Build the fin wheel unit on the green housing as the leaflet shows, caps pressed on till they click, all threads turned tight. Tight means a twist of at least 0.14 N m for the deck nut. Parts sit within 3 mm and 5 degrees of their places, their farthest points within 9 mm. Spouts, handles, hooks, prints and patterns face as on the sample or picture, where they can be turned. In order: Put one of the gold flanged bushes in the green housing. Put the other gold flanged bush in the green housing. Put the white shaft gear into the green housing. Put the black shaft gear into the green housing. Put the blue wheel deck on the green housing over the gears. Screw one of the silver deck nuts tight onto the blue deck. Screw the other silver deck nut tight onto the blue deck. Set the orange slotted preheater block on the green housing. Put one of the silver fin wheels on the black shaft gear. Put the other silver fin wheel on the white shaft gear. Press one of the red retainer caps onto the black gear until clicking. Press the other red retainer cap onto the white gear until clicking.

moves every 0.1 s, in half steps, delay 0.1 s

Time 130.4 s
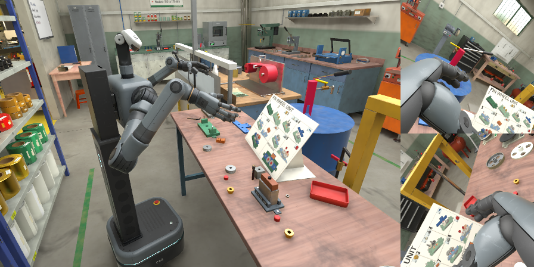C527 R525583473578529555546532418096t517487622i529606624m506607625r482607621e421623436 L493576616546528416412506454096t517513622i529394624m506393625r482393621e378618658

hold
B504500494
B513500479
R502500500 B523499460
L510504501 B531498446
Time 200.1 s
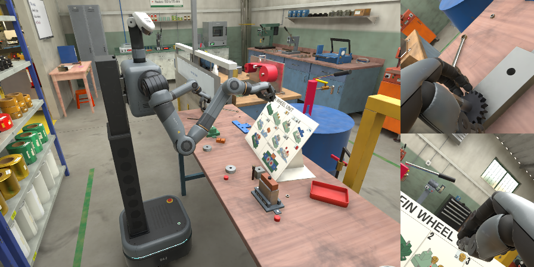C527 R581594523563576511575436514000t516542623i524553625m506550624r487541561e476635482 L504660678500600501401501485052t517488624i527419625m506419625r487460567e405635634

Lt502478497i499508499m500509498r500500497
Lt503464491i499515497m500515495
Lt503463490i499518497m500518495r500500497
Lt504461488i498522496m500521494r500500497
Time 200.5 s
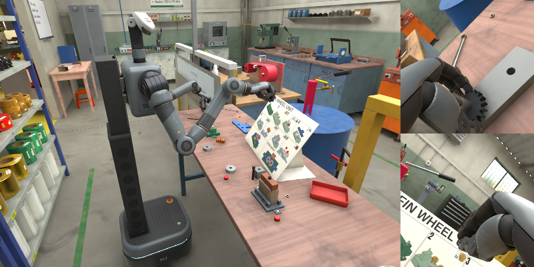C527 R581594523563576511575436514000t516542623i524553625m506550624r487541561e476635482 L503660678500600501401500485047t517484623i527421624m506420624r487460564e404635634

Lt504462488r500500497
Rt500502499 Lt504465490i498520497m500519495r500500497
Lt503469492i499517497m500516496r500500497
Lt503474494i499514498m500513497
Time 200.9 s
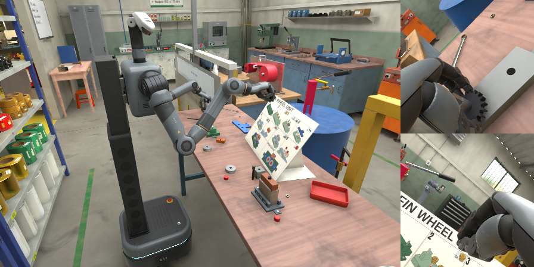C527 R581594523563576511575436514000t516542623i524552625m506550624r487541561e476635482 L504660678500600501401501485046t516484624i526421625m506421624r487460560e404635634

L500492500t502481497i499510499m500510498r500499498
L500478500t502484497i499509499m500509498r500499498
L502464500t502485498i499508499m500508498
L500456498t502485498r500499499
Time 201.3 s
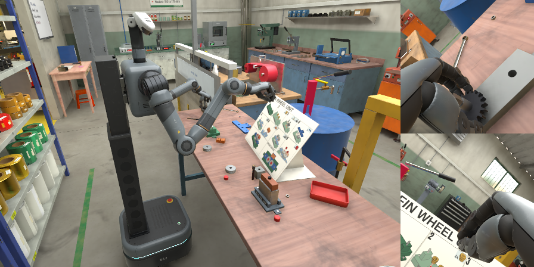C527 R581594523563576511575436514000t516541623i524552625m506550624r487541561e476635482 L504657678500600501401500485048t517485624i526421625m506421625r487459557e405635635

L499446488t502479496i499511498m500511497r500498499
L498434472500498500500t502472494i499514498m500514497
L495436452500494500500t502469492i499515497m500515496
L493452429500492500500t503469492
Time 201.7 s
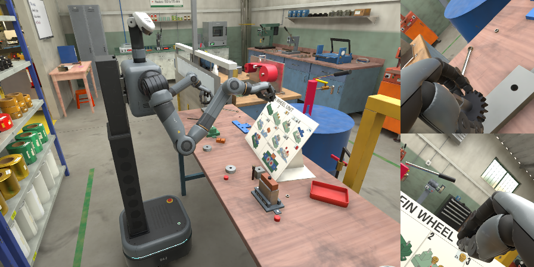C527 R581594523563576511575436514000t516541623i524552625m506550624r487541561e476635482 L503645674501600501401501484047t516485624i526422625m506421624r486457556e406634636

L493474427498492502500
L494492445498494502500t503472494
L496502470500496500500t503473494i499514498m500514497
R500500502 L497502488t503475495i499512498m500512497
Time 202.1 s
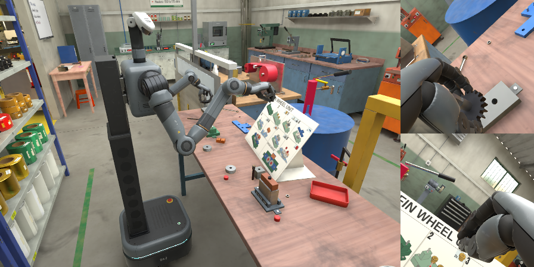C527 R581594523563576511575436514000t516541623i524552625m506550624r487541561e476635482 L502641661500600500402500479046t516484624i526422624m506421624r486457556e405636632

Lt503478496i499511499m500511498
Lt503480496i499510499m500510498
Lt502481497
L502498500 B500500496
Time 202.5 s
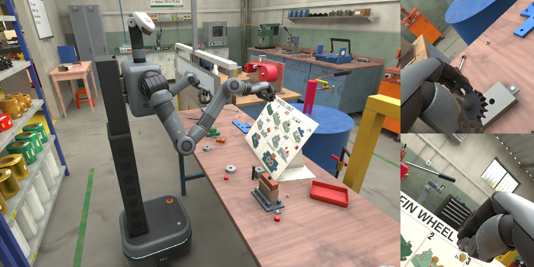C527 R581594523563576511575436514000t516541623i524552625m506550624r487541561e476635482 L502641660500600501402500478047t517484623i526421625m506421625r486457556e404637631

Lt502477496i499513498m500512497 B500500482
R498500496 L500498498t502475495i499513498m500513497 B500500462
L502498496t502474495 B500500446
R501500492 B500500442
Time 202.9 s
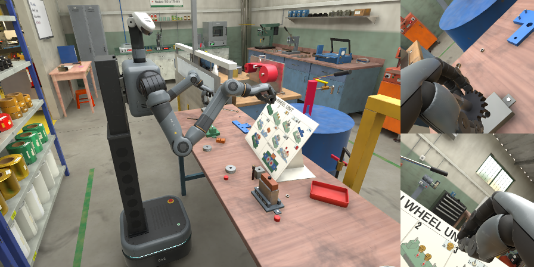C527 R579594511564576506576436509000t516541623i524552625m506550624r487541561e473635479 L510641653500600500401501485047t517485624i526421625m506421625r486457556e409637631

Lt502475495 B500500448
L498498500 B500500461
B500500481
L496498504
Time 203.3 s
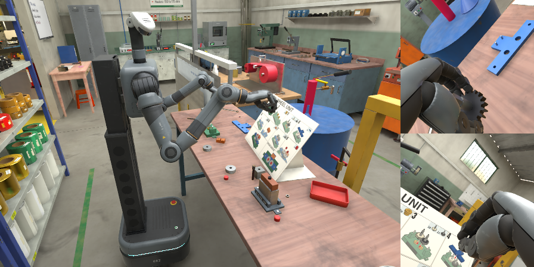C527 R573595486564576498576436498000t516541623i524552625m506550624r487541561e462635470 L525641637500600501400500500047t517484624i526421625m506421625r486457556e423637630

R500500504 Lt502476495m500512497
R500500504
L500498500
hold
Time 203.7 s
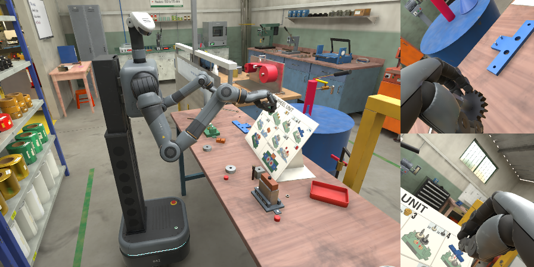C527 R573594487564576498576436498000t516541623i524552625m506550624r487541561e461635469 L524641638500600501400500499047t517484624i526421625m506421625r486457556e423637630

hold
L513492493
L527486480
L535480456500498500500
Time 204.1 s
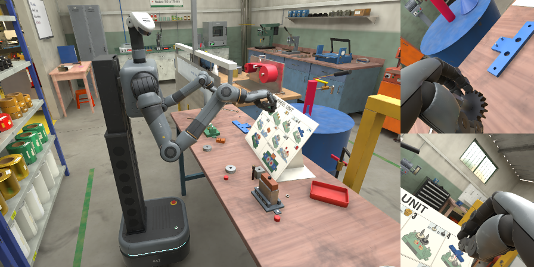C527 R573594487564576498576435498000t516541623i524552625m506550624r487541561e462635470 L526641637500600500400500499047t516484624i526421625m506421625r486457556e424637630

L537478432500496500500
L524480413500494500500
L506486404502492498500
L489494401500492498500
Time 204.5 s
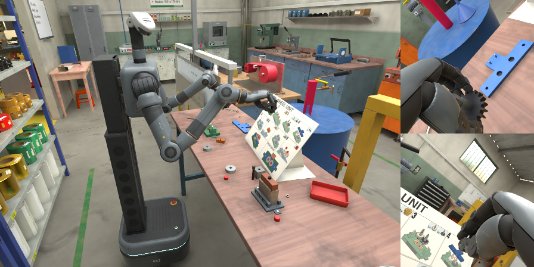C527 R573595487564577498576436498000t516541623i524552625m506550624r487541561e462635470 L532637621500600501400500496047t516484624i526421625m506421625r486457556e433636627

L477502400500494500500
L466510406500494500500
L458514411500494500500
L445524420500494500500
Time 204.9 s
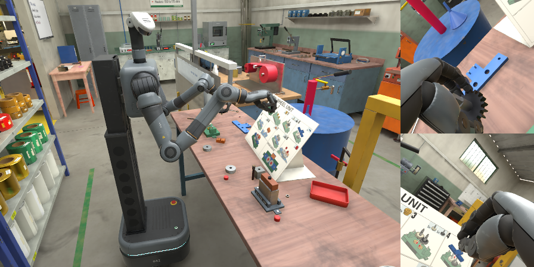C527 R573595487564577498576436498000t516541623i524552625m506550624r487541561e461635470 L527638600501600501400501490047t516484624i526421625m506421625r486457556e432639619

L436532432500494500500
R498498502 L433540451498494500500
L436542472
L451538489500498502500
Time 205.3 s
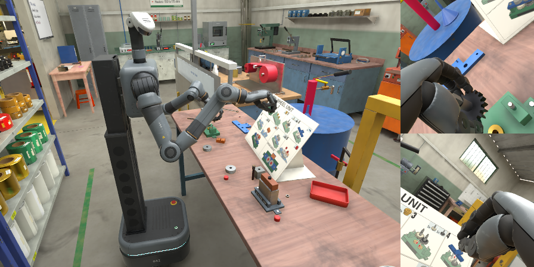C527 R573594487564576498576436498000t516541623i524552625m506550624r487541561e462635470 L514646587501600501401501486047t516484624i526421625m506421625r486457556e419642614

R500500500 L468526500
L484512501
hold
L500500500
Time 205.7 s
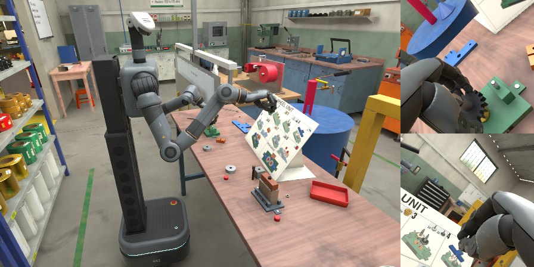C527 R573594487564576498576436498000t516541623i524552625m506550624r487541561e462635470 L508651587501600501401501485047t516484624i526421625m506421625r486457556e409642615

Rt501503499
hold
L500504502
L502512502500498500500
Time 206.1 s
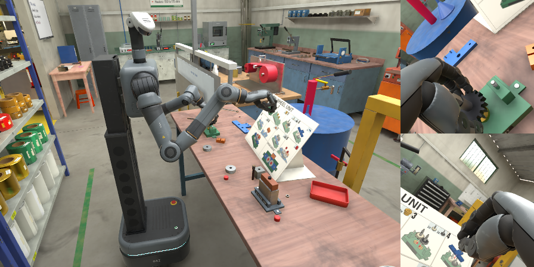C527 R573594487564576498576436498000t516542623i524552625m506550624r487541561e462635470 L508651587500600501401501485047t516484624i526421625m506421625r486457556e409642615

L502514502
L500510500
L500508500
L500508500
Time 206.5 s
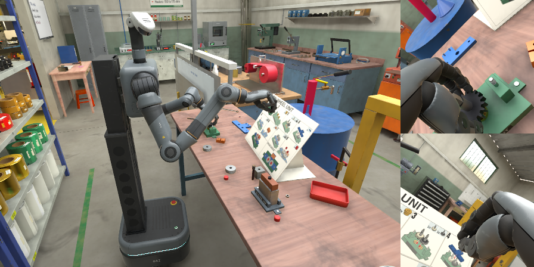C527 R573594487564576498576436498000t516542623i524552625m506550624r487541561e462635470 L508654587500600501401500484047t516484624i526421625m506421625r486457556e408641615

L500512500
Rt500502499 L498516500
L500512500
hold
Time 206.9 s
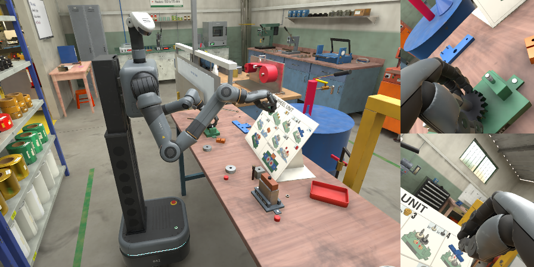C527 R573594487564576498576436498000t516541623i524552625m506550624r487541561e461635470 L508657587500600501401500484047t516484624i526421625m506421625r486457556e407641615

hold
hold
hold
L500506500
L500514500
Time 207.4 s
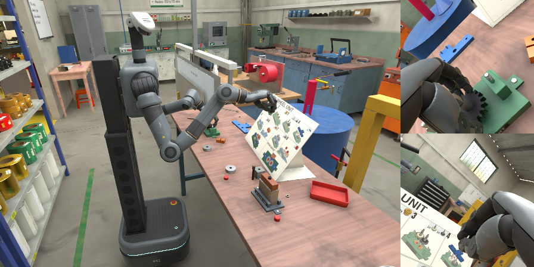C527 R573594487564576498576436498000t516541622i524552625m506550624r487541561e462635470 L508657587500600501401500484047t516485624i526421625m506421625r486457556e406641615

hold
L500502500
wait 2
L500504500t501488499i500506500m500506499
Lt500501500i500501500m500501500
Li500499500m500499500
Lt500501500i500499500m500499500
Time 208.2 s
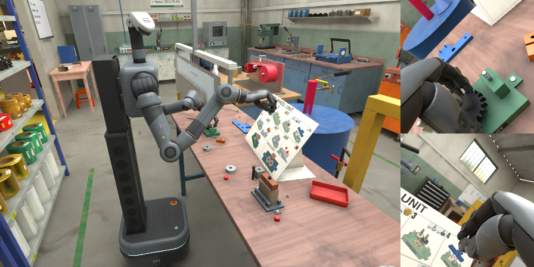C527 R573594487564576498576436498000t516541622i524552625m506550624r487541561e461635470 L508659587501600501401501484050t516487624i526421625m506420625r486457556e406641615

Lt500501500i500498500m500498500
Lt500502500i500497500m500497500
Rt501503500 Lt501509500i501491500m500491500r500502504
Lt501509500i501490500m500491500r500503506
Lt501505500i500495500m500496500r500503507
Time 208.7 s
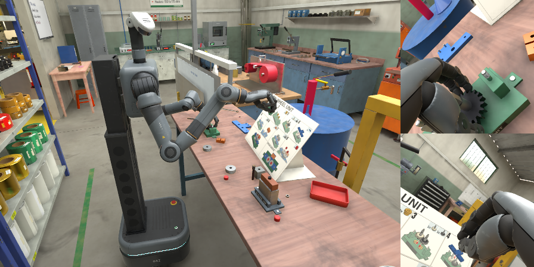C527 R573594487564576498576436498000t516541623i524552625m506550624r487541561e462635470 L508659587500600501401500484058t516490624i527416625m506416625r486457557e405641615

Lt500501500i500500499r500501506
L500492500t500499500i500502500r500500504
L500480500
L500466500r500500501
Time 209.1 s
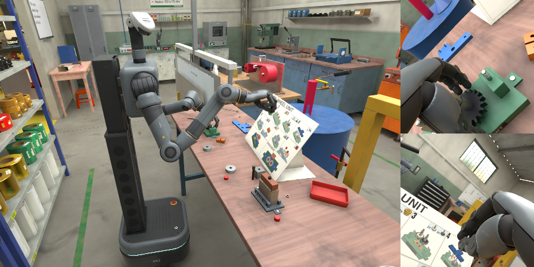C527 R573594487564576498576436498000t516541623i524552625m506550624r487541561e462635470 L508659587500600501401500484067t517495624i527412624m506411625r487460565e406641615

L500454500r500500501
L500448500
L500446500
L500452500
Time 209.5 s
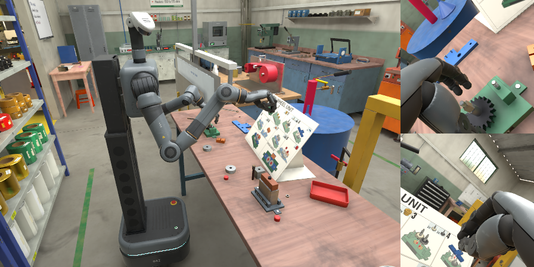C527 R573594487564576498576436498000t516541623i524552625m506550624r487541561e462635470 L508650587500600501401501484067t517495624i527412625m506411625r487460566e410642614

Rt500502499i500498500 L500462500
L500476502
hold
Ri500497499
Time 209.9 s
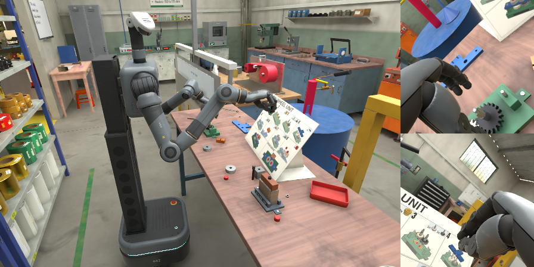C527 R573594487564576498576436498000t516541623i524553625m506550624r487541561e461635470 L508641587500600501401501484067t517495624i527412625m506411625r487460567e415642613

hold
hold
Rt501503499 L500486500501500490500t500506500i501494500m500494500
L502472502497500482500t500512500i501489500m500488500
L508464507496498474500t500515499i501488500m500485500
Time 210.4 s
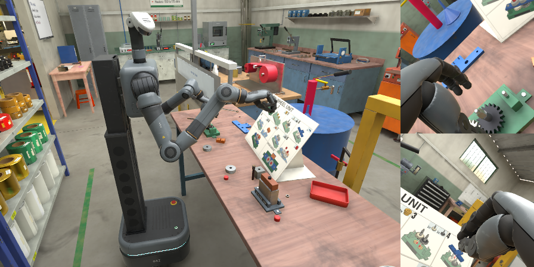C527 R573595487564576498576436498000t516541623i524552625m506550624r487541561e462635470 L508640587503600501401503484069t517496624i527410625m506410625r487460567e414642613

L517460509496498468500
L527462512496496464500i501495499
L535468516496496464500
L541476519496496466500
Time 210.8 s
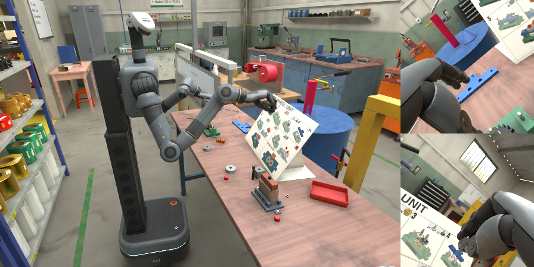C527 R573594487564576498576436498000t516541623i524552625m506550624r487541561e462635470 L513632589526597499405525482096t517510623i529398625m506396625r487460567e409641616

L549482519496496466500e485496513
L557490524496494466500e493498508
Ri500498499 L564496526498492470500e508500499
L578504529499492482500
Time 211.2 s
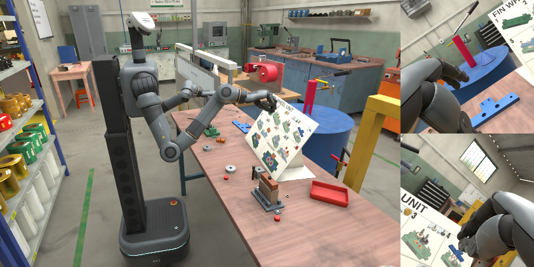C527 R573594487564576498576436498000t516541623i524552625m506550624r487541561e462635470 L524627593549587498415548478096t517511622i529396624m506395625r487460567e406641618

L588512532500492494500
L586522532501494508500
L574530527501494522500
L561534522500494530500
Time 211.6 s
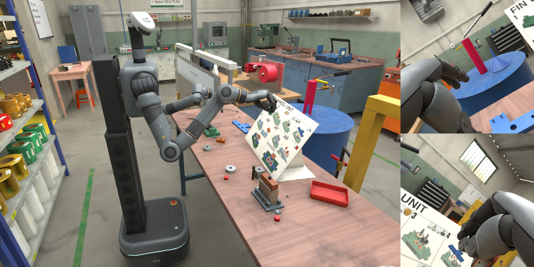C527 R573594487564576498576436498000t516541623i524552625m506550624r487541561e461635470 L542630600554584501419552474096t517511622i529396624m506395625r487460567e419641617

L551538517500494534500
L541542515500496534500
L533544512500498534500
L526548508500498536500e560480502
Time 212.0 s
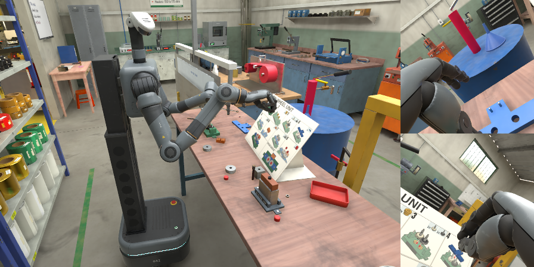C527 R573594487564576498576436498000t516541623i524552625m506550624r487541561e461635470 L553639604532595502410531470096t517511622i529396624m506395625r487460567e436639617

L520548505498496534500
L512540505498498528500
L506528500501500520500e528486508
L502514500501500510500e515490513
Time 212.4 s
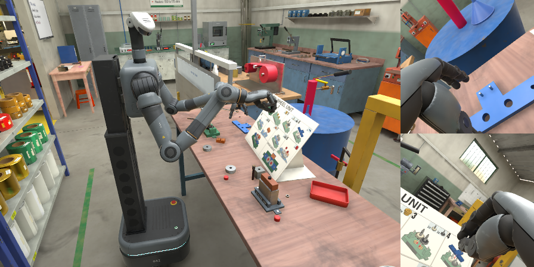C527 R573594487564576498576436498000t516541623i524552625m506550624r487541561e462635470 L556649606507600501405507468096t517511622i529396624m506395625r487460567e447635616

L500504502500500504500
hold
hold
hold
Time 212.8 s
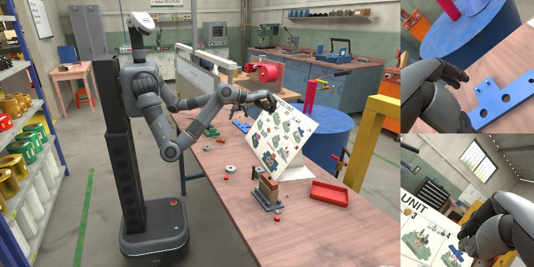C527 R573594487564576498576436498000t516541623i524552625m506550624r487541561e462635470 L556651606502600501405502469096t517511622i529396624m506395625r487460567e449633618

Le502488534
Le506474567
Le509464575
L498502502e511460571
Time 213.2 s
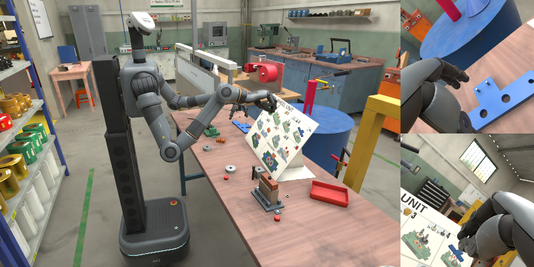C527 R573594487564576498576436498000t516541623i524552625m506550624r487541561e462635470 L556651606503600501405503469096t517511622i529396624m506395625r487460567e450631625

Le513454569
Le516448565
L500500500e516442559
L500500502e515444549
